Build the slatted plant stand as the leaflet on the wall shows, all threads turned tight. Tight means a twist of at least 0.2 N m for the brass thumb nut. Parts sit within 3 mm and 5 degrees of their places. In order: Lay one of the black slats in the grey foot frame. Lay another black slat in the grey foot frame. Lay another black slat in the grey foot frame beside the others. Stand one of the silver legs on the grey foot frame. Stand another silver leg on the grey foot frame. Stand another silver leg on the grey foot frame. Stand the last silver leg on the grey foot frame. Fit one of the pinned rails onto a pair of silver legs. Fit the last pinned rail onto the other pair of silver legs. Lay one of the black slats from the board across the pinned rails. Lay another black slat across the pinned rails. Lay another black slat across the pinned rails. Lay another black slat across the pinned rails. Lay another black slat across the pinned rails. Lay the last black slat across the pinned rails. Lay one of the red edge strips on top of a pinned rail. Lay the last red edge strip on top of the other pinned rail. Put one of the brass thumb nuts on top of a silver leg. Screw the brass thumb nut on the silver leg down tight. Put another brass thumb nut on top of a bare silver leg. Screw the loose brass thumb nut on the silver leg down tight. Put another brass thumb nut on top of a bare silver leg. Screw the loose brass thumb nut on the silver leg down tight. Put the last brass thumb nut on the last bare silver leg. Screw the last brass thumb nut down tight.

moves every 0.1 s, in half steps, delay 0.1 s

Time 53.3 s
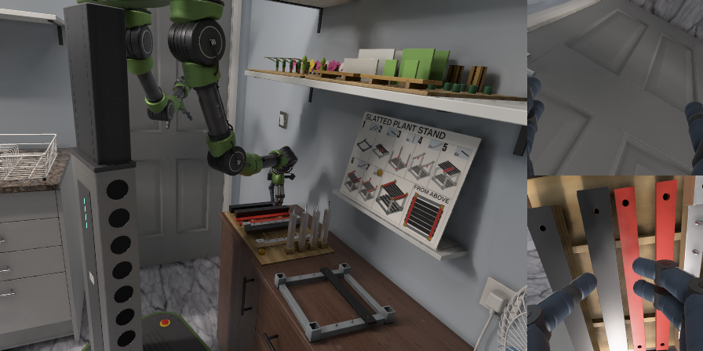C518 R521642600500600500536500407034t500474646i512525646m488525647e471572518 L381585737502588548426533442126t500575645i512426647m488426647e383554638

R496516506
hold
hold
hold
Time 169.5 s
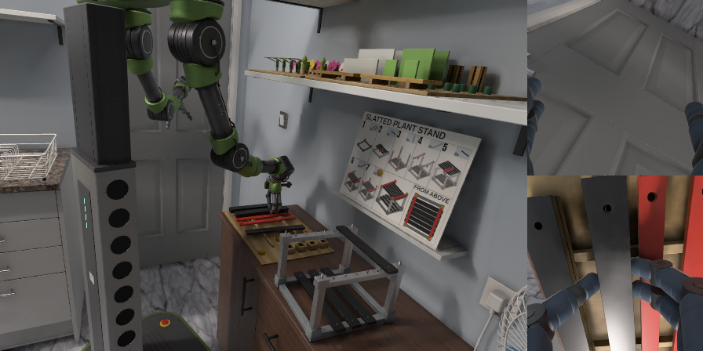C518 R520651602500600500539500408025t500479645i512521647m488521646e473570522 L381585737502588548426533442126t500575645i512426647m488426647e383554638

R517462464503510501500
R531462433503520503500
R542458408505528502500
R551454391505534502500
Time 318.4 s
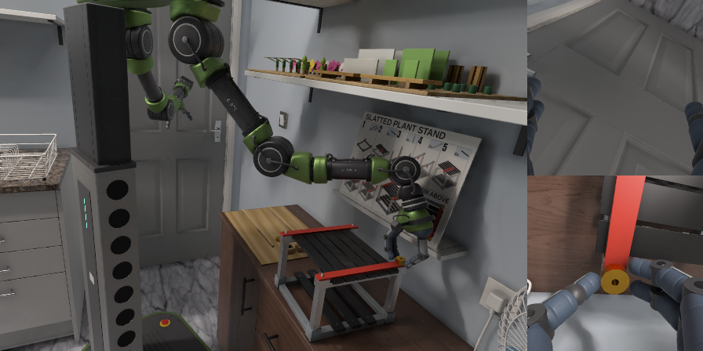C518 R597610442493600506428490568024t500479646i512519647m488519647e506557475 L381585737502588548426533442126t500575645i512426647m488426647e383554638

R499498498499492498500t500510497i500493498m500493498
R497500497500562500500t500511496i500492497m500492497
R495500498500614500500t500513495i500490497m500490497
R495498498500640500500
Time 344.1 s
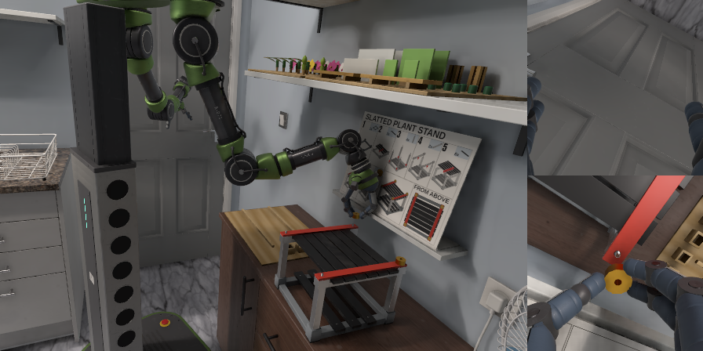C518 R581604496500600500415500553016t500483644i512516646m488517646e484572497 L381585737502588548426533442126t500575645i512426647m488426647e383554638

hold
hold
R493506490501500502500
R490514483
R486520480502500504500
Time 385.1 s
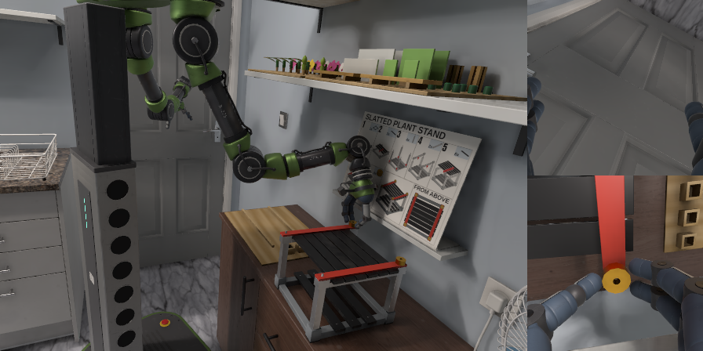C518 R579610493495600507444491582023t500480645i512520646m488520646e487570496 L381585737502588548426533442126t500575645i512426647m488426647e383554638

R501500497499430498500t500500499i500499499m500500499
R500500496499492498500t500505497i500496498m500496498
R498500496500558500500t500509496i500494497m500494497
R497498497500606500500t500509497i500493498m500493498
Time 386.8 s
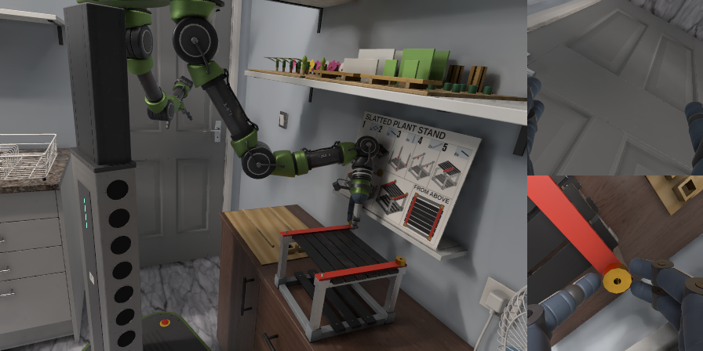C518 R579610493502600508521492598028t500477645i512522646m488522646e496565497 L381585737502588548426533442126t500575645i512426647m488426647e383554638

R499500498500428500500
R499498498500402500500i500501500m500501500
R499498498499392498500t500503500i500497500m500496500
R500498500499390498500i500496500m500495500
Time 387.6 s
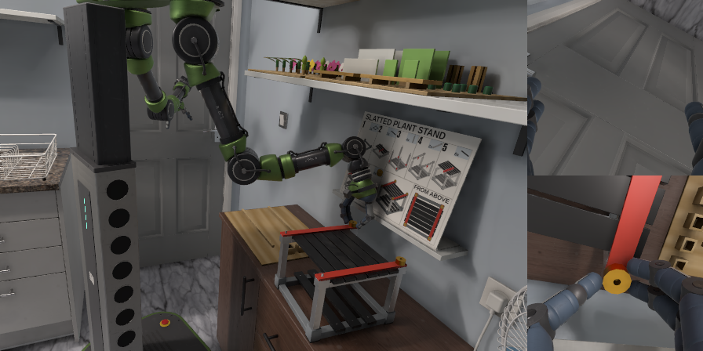C518 R579610493494600506432492573022t500480645i512519646m488518647e486571496 L381585737502588548426533442126t500575645i512426647m488426647e383554638

R497500497500568500500t500512495i500491496m500489496
R497500497500598500500t500508498i500494498m500493498
R497498497500608500500
R497498497500610500500t500508498i500495499m500493498
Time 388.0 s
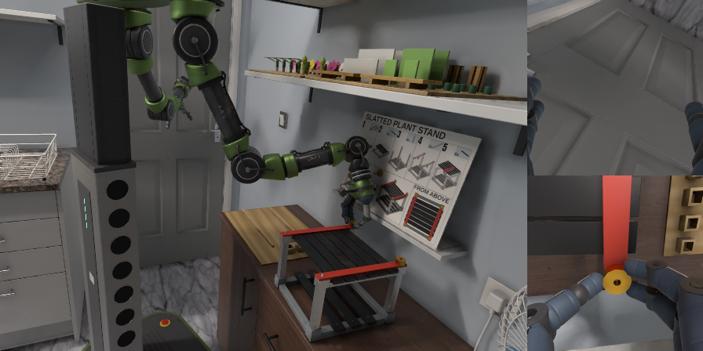C518 R579610493497600508464491593018t500482644i512517646m488516646e489569497 L381585737502588548426533442126t500575645i512426647m488426647e383554638

R497498497498604501500t500507498i500495499m500494498
R497498497498576501500t500502499i500498499m500498499
Rt500499500i500501500m500501500
R499498498501514502500t500497500i500502500m500502500
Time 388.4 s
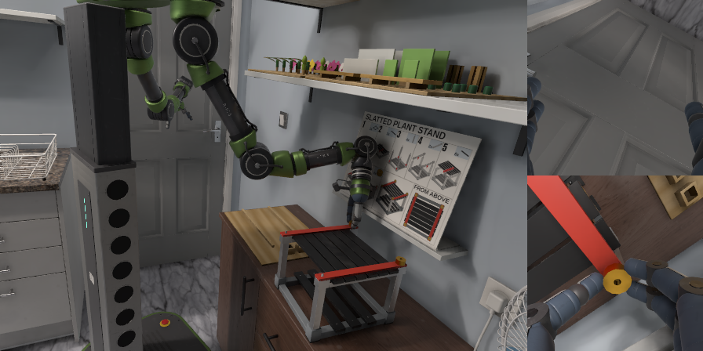C518 R579610493502600508518492598018t500482644i512517646m488517646e495566497 L381585737502588548426533442126t500575645i512426647m488426647e383554638

R499498498501496502500t500496500i500503500m500503500
R501500497500456500500i500503500m500503500
R501500497502412499500t500499500
R500500500502380499500t500499500i500503500m500503500
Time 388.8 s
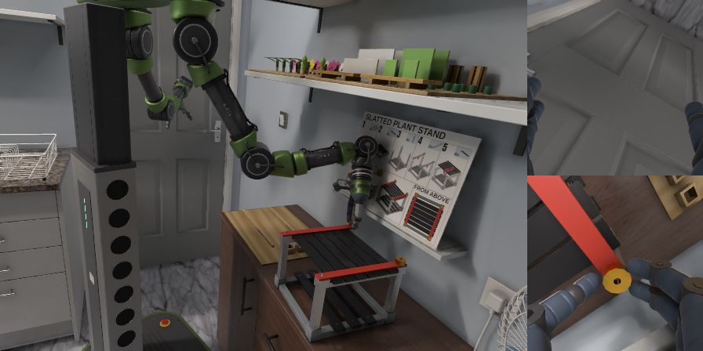C518 R579610493500600509500491600026t500478644i512520646m488521646e494567497 L381585737502588548426533442126t500575645i512426647m488426647e383554638

R500498500500368500500t500502501i500497500m500496500
R500498500499366498500
R501498497498372496500t500503501
R501498497498408496500t500502500i500499500m500499500
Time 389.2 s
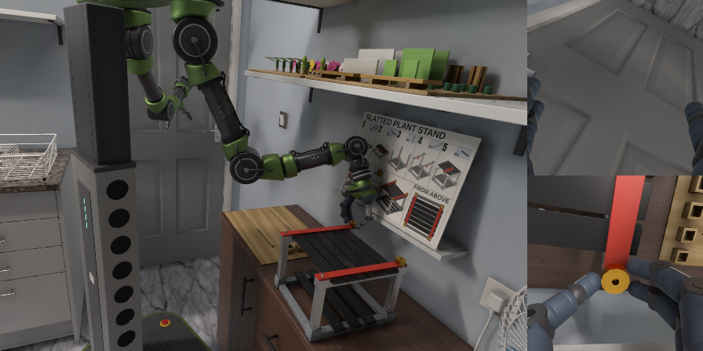C518 R579610493493600506430491570022t500479645i512518646m488517646e486571496 L381585737502588548426533442126t500575645i512426647m488426647e383554638

R501500497499458498500t500509497i500494498m500494498
R498500496500526500500t500512495i500492497m500492497
R496500495502584499500t500508497i500494498m500494498
R496498495500620500500i500493498m500493498
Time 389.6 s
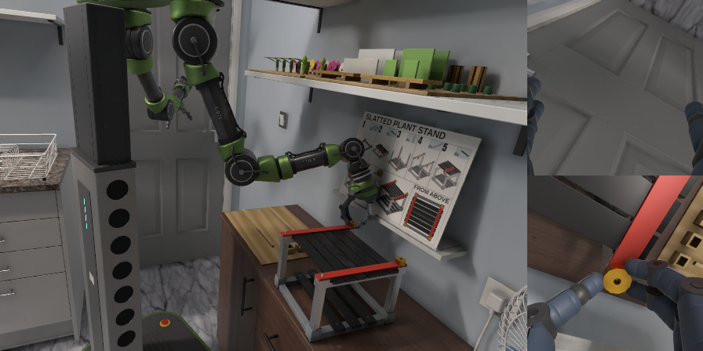C518 R579610493494600506429491570017t500482644i512517646m488516646e485571496 L381585737502588548426533442126t500575645i512426647m488426647e383554638

R497498497500634500500t500507498
R497498497498636501500
R497498497498628501500t500506498i500495498m500495498
R498498496498592501500t500502499i500498499m500498499
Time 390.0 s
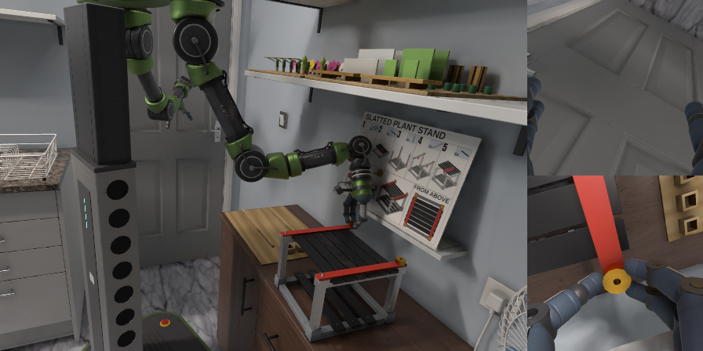C518 R579610493500600509499491600017t500482645i512517646m488516646e493567497 L381585737502588548426533442126t500575645i512426647m488426647e383554638

R498498496500550500500t500499500i500501500m500501500
Rt500498500i500502500m500502500
R499498498500498500500t500497500i500504500m500503500
R502498499500456500500t500497500m500503500
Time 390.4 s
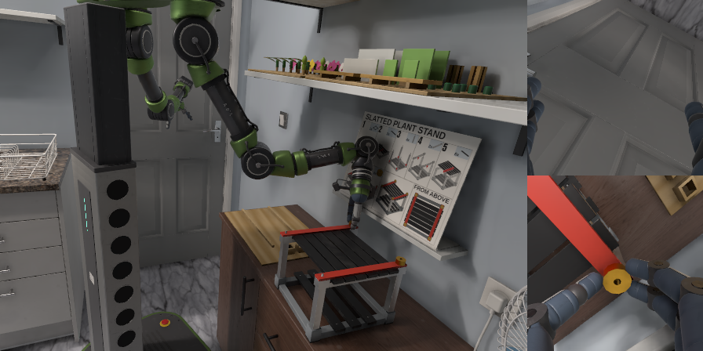C518 R579610493502600508521492597021t500480645i512518646m488518646e496566497 L381585737502588548426533442126t500575645i512426647m488426647e383554638

R503500501500412500500t500498500i500503500m500503500
R502500499500380500500t500498500m500503500
R500500500500366500500t500502501i500498501m500497501
R500498500499364498500t500503501i500497501
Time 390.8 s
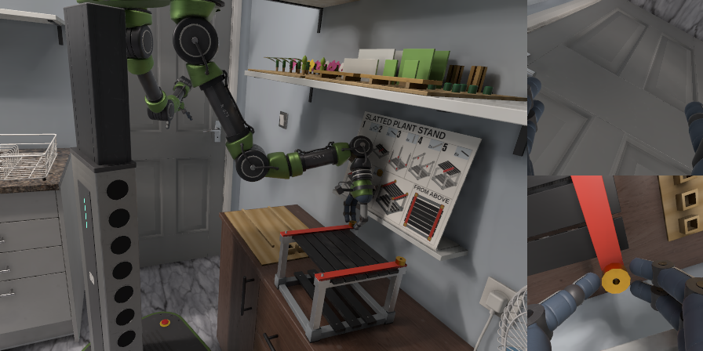C518 R579610493497600508472491595027t500477645i512522646m488521646e492568497 L381585737502588548426533442126t500575645i512426647m488426647e383554638

R500498500499372498500
R501498497499408498500t500505500i500495500m500496500
R501498497501456497500t500503499i500498499m500497499
R500500496501516497500t500509496i500494497m500493497
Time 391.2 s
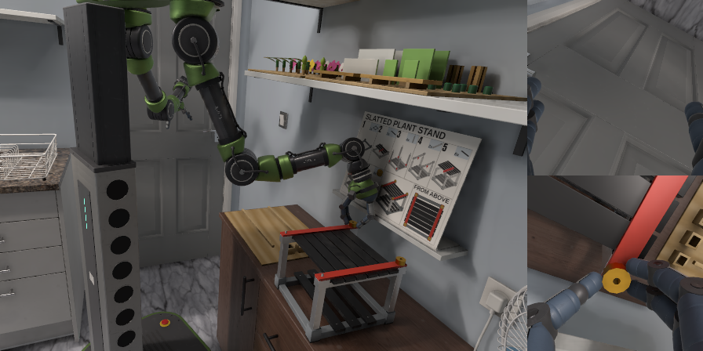C518 R579610493493600504418492557020t500481646i512518647m488517647e485571495 L381585737502588548426533442126t500575645i512426647m488426647e383554638

R498500496500562500500t500514494i500489496m500488495
R497498497500590500500t500514494
R497498497500600500500t500515494i500488496m500488495
R497498497500602500500t500515493i500488495m500487495
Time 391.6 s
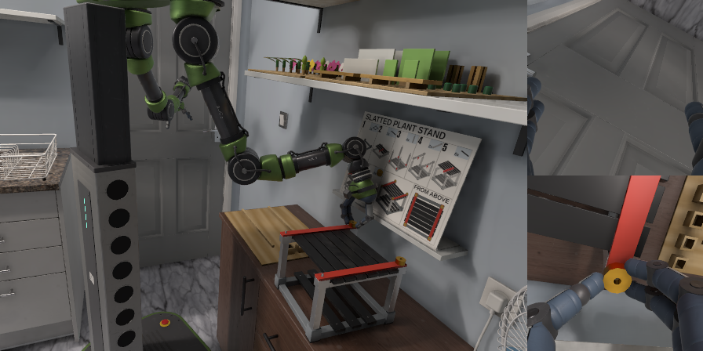C518 R579611493496600508448491585016t500483644i512517646m488515646e488570496 L381585737502588548426533442126t500575645i512426647m488426647e383554638

R496496495500602500500t500516493i500487495
R496496495498602501500m500487495
R497496497498596501500t500512496i500490497m500490497
R497496497498570501500t500504499i500496499m500496499
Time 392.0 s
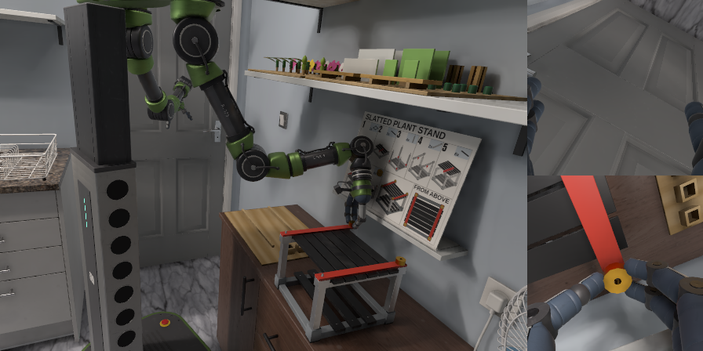C518 R579611493500600508498492600016t500483644i512517646m488515646e492568497 L381585737502588548426533442126t500575645i512426647m488426647e383554638

R498496496500538500500t500499500i500501500m500501500
Rt500498500i500502500m500502500
R499498498t500497500i500503500m500503500
Rt500497500i500504500m500503500
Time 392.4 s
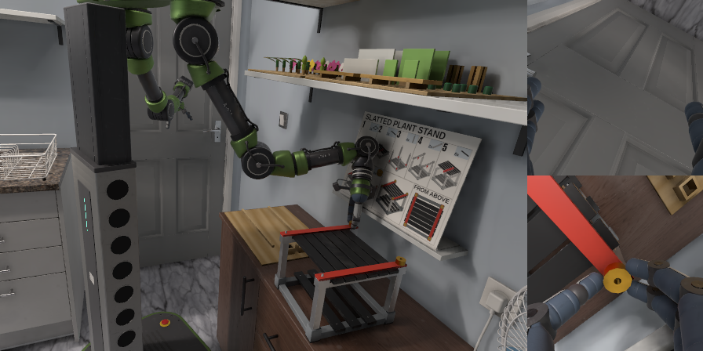C518 R579610493502600508521492597021t500481645i512519646m488518647e496565497 L381585737502588548426533442126t500575645i512426647m488426647e383554638

Rm500503499
hold
Rt500498500i500502500m500503500
Rt500498500
Rt500497501m500503501
R499498498500478500500
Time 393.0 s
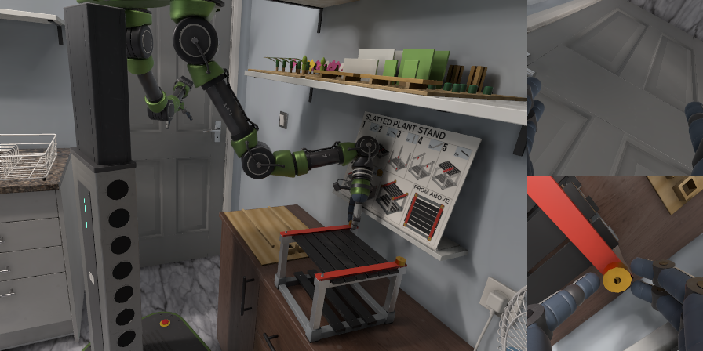C518 R579610493502600508521492597028t500477645i512523646m488522646e496565497 L381585737502588548426533442126t500575645i512426647m488426647e383554638

R500498500500436500500i500501500
R500500500500400500500
R500500500500378500500
R500500500500372500500
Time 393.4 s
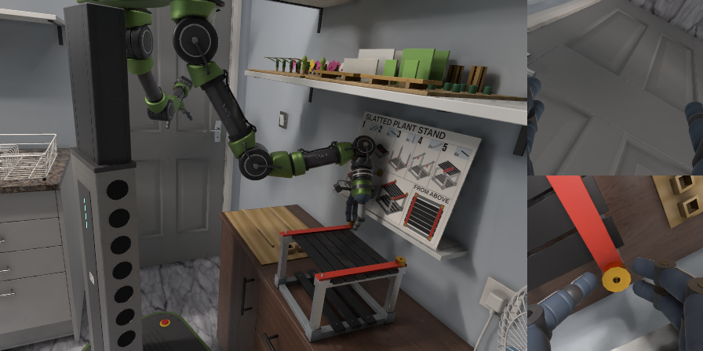C518 R579610493498600508483491598032t500475646i512524646m488524647e491568497 L381585737502588548426533442126t500575645i512426647m488426647e383554638

R500498500499372498500
R502498499499394498500
R501498497499436498500
Rt500509500i500492500m500491500
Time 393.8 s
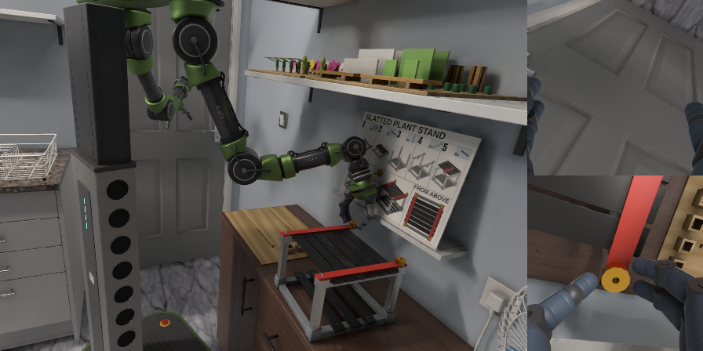C518 R579610493494600506428491568032t500475646i512524646m488524647e486571496 L381585737502588548426533442126t500575645i512426647m488426647e383554638

Rt500512500i500489500m500488500
R499498498502498499500t500508500i500492501m500492500
Rt500506497i500496498m500495498
Rt500515492i500488495m500489495
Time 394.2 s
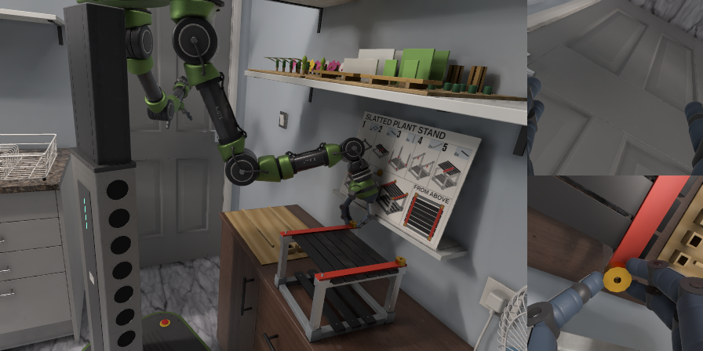C518 R580610493493600505420492559018t500482646i512518647m488517647e485571495 L381585737502588548426533442126t500575645i512426647m488426647e383554638

Rt500524487i500482491m500483492
R498498496500516500500i500481492m500483492
R497498497500542500500t500523488m500483492
R497498497500564500500i500480492
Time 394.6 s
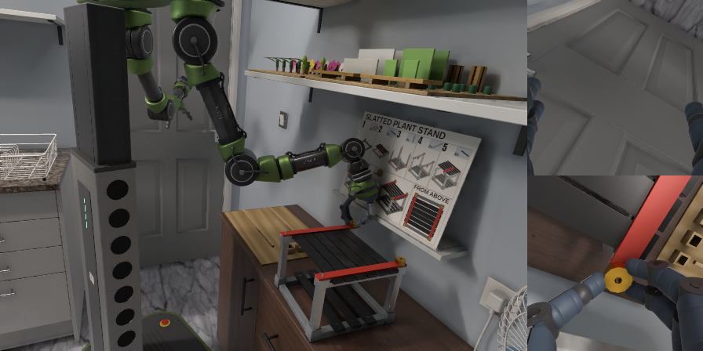C518 R580610493493600505421491560015t500484644i512517646m488515646e485571495 L381585737502588548426533442126t500575645i512426647m488426647e383554638

R497498497500578500500
R497496497498582501500
R497496497498582501500
R497496497498568501500
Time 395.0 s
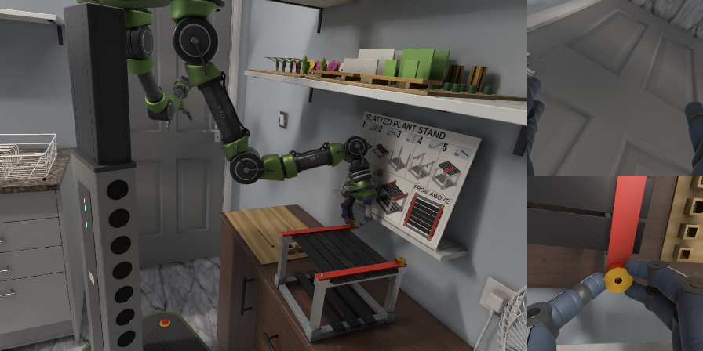C518 R579610493496600508457491590015t500484644i512517646m488515646e490569497 L381585737502588548426533442126t500575645i512426647m488426647e383554638

R497496497500542500500
hold
R497496499500506500500
hold
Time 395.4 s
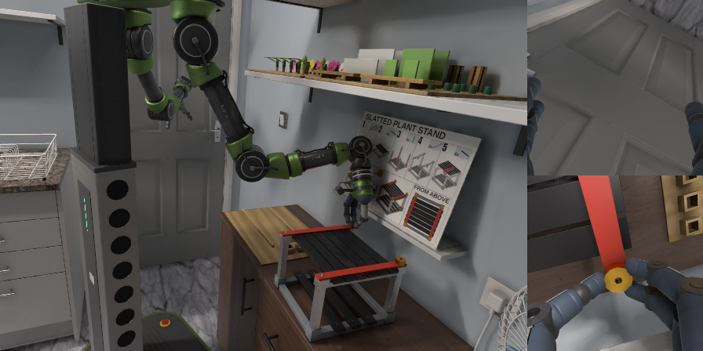C518 R579610493498600508479491597015t500484644i512517646m488515646e492568497 L381585737502588548426533442126t500575645i512426647m488426647e383554638

hold
Rt500517493i500485494m500487495
Rt500506498i500495499m500495499
Rt500499500i500501500m500501500
Rt500498500i500502500m500502500
Rt500498500i500503500m500503500
Rt500497500i500504500m500504500
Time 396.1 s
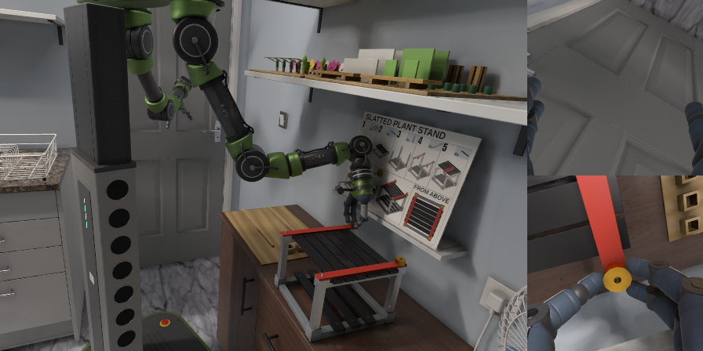C518 R579610493498600508480492598020t500481645i512519646m488517646e492568497 L381585737502588548426533442126t500575645i512426647m488426647e383554638

Rt500495500i500505500m500506500
R499500498t500494500i500503500
Rt500496500
hold
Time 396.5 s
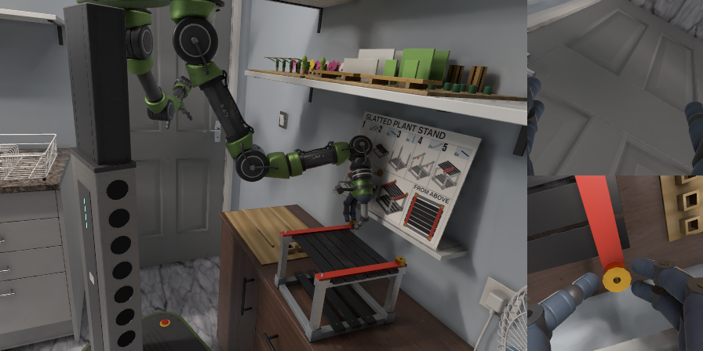C518 R579610493498600508480492598031t500475645i512524646m488523646e492568497 L381585737502588548426533442126t500575645i512426647m488426647e383554638

hold
Rt500500501
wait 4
R499500498500460500500
R500500500500418500500
R500500500500388500500
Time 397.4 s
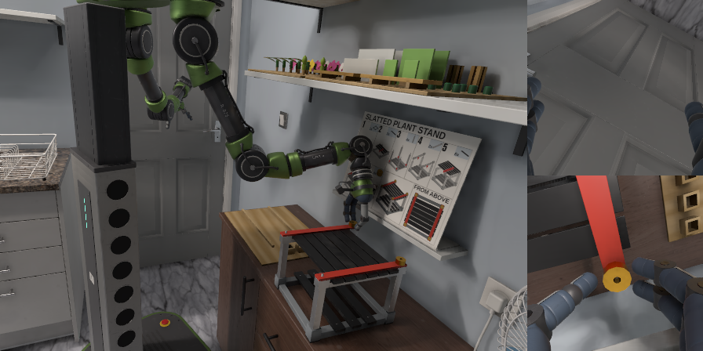C518 R579610493497600508469492595032t500475646i512524646m488523646e490569497 L381585737502588548426533442126t500575645i512426647m488426647e383554638

R500498500501386497500
R499498498501418497500
R499498498t500505500i500496500m500496500
Rt500512500i500488500m500489500
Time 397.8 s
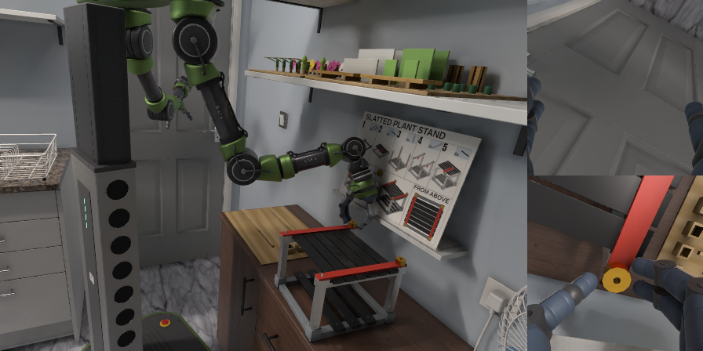C518 R579610493493600506424491564032t500475646i512524646m488523646e485571496 L381585737502588548426533442126t500575645i512426647m488426647e383554638

Rt500507498i500495499m500496499
R499500498500500500500t500503500i500498500m500498500
Rt500506498i500496499m500497499
Rt500516494i500487496m500489497
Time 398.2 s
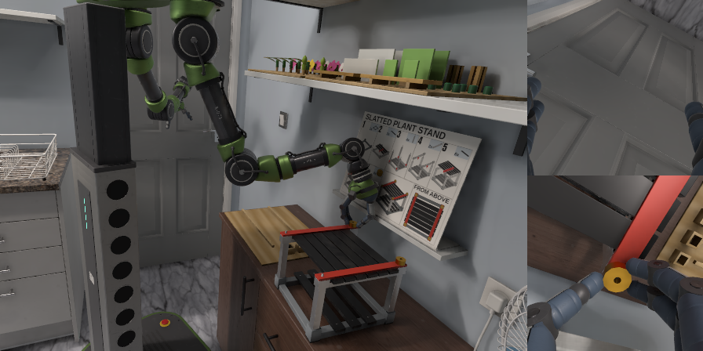C518 R580610493493600505420492559018t500483645i512518647m488517646e485571495 L381585737502588548426533442126t500575645i512426647m488426647e383554638

Rt500525488i500479492m500481493
R499498498t500527486i500477490m500479491
R499498498500504500500t500524489i500480492m500482493
R497498497500526500500t500518492i500484494m500487495
R497498497500548500500
R498498496500546500500
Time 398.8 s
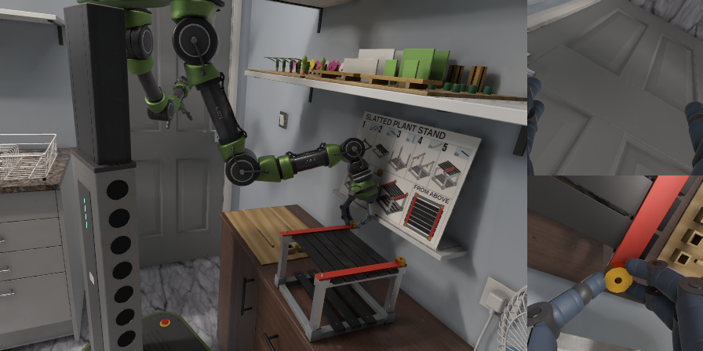C518 R580610493494600505422492563015t500484645i512517646m488516646e485571495 L381585737502588548426533442126t500575645i512426647m488426647e383554638

Rt500520491i500482493m500485494
Rt500523489i500480492m500483493
Rt500525487i500478490m500481491
hold
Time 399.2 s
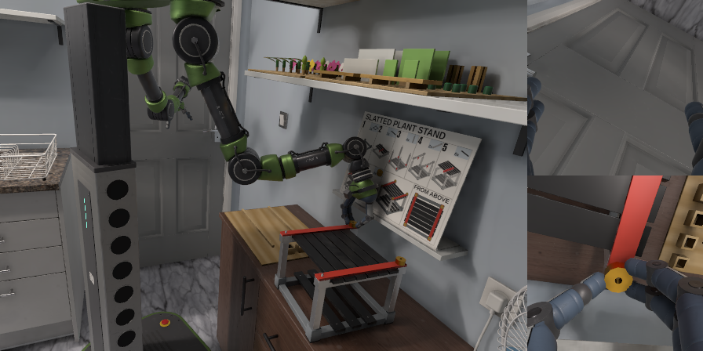C518 R580610493495600507436492576015t500485644i512517646m488515646e487570496 L381585737502588548426533442126t500575645i512426647m488426647e383554638

Rm500481492
R497496499500520500500
R497498497500550500500
R497498497500562500500
R497496497500546500500
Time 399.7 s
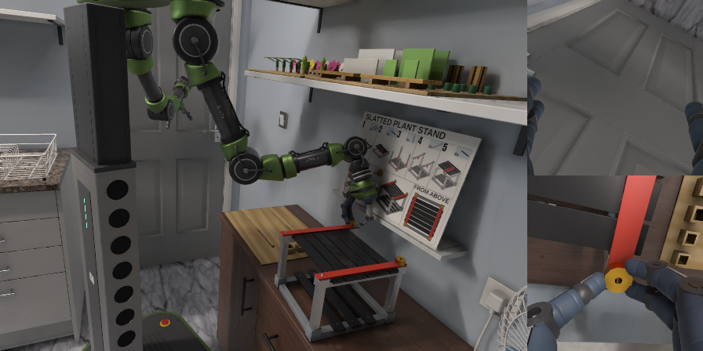C518 R580610493496600507448491585014t500485644i512517646m488515646e489569497 L381585737502588548426533442126t500575645i512426647m488426647e383554638

hold
hold
R497498499500504500500
hold
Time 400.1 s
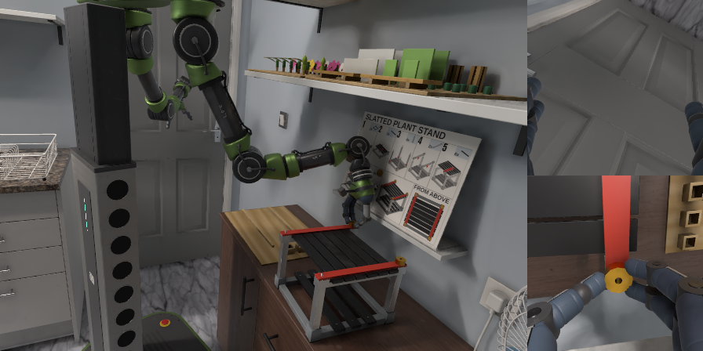C518 R579610493497600508461492592015t500485644i512517646m488515646e489569497 L381585737502588548426533442126t500575645i512426647m488426647e383554638

hold
Rt500519492i500483494m500485494
Rt500507497i500494498m500495498
Rt500499500i500501500m500501500
Rt500498500i500502500m500502500
R499498498t500498500i500504500m500503500
Rt500497500i500504500m500504500
Rt500494500i500505500m500506500
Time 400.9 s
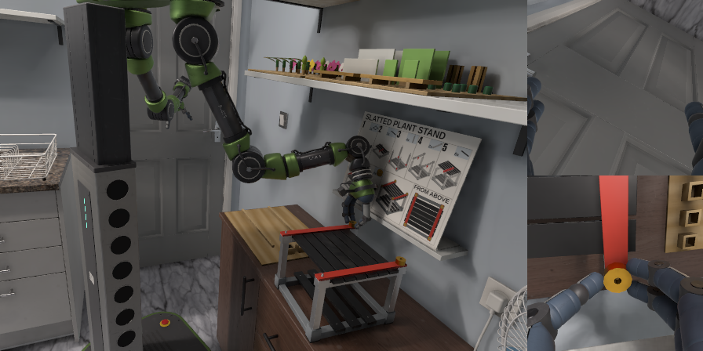C518 R579610493497600508461492592021t500481645i512520647m488519646e490569497 L381585737502588548426533442126t500575645i512426647m488426647e383554638

Rt500494500
Rt500496500
hold
hold
